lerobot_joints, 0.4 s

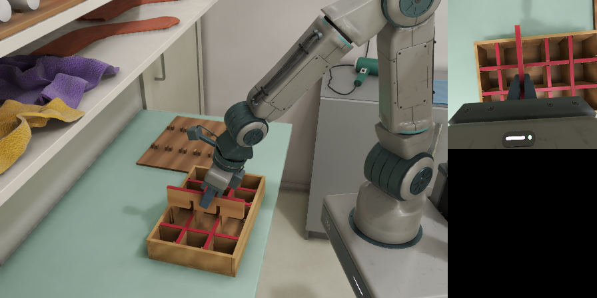R joints -25 6 -26 133 -18 21 39, 476 -33 958, 36 -16 -92, -40 -92 0, 7. Torso joints 476. Base. Camera 523 726 1561, -10 -84 -53, -99 12 -1
{"j1.pos": -24.7, "j2.pos": 6.5, "j3.pos": -25.5, "j4.pos": 132.8, "j5.pos": -18.1, "j6.pos": 21.0, "j7.pos": 39.3, "grip.pos": 6, "t1.pos": 476.3, "forward.pos": 0.0, "left.pos": 0.0, "turn_left.pos": 0.0}

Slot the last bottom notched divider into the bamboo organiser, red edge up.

{"j1.pos": -26.4, "j2.pos": 7.9, "j3.pos": -27.0, "j4.pos": 135.2, "j5.pos": -22.5, "j6.pos": 16.2, "j7.pos": 44.2, "grip.pos": 0, "t1.pos": 476.3, "forward.pos": 0.0, "left.pos": 0.0, "turn_left.pos": 0.0}
